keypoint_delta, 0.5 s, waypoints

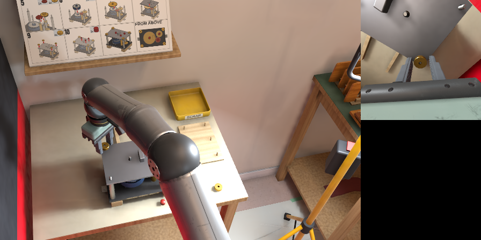R -172 944 731, 0 100 0, -58 0 -81, 34. Base. Camera 1100, 5 74 67, 100 -6 0

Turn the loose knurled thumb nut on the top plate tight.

R500500500446499505554499495 B500500500
